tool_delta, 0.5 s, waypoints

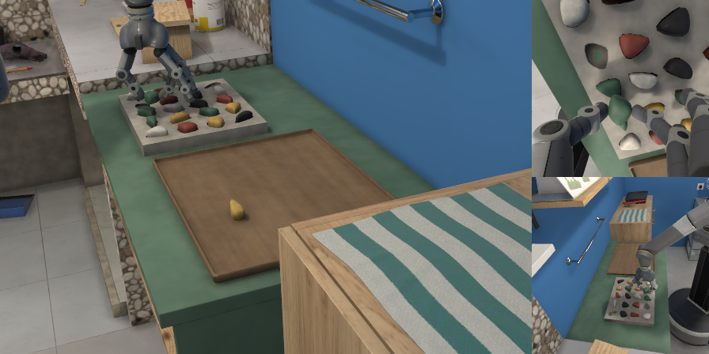R -302 536 1549, 0 100 0, 100 0 -4, 32, tips 0 -29 175, 30 95 176, 0 26 178, -30 94 177. Base. Camera 628, -2 45 89, 100 5 0

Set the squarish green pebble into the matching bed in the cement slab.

R575456515500501448485t500507498i500500500m500490497r500500500 B500500500
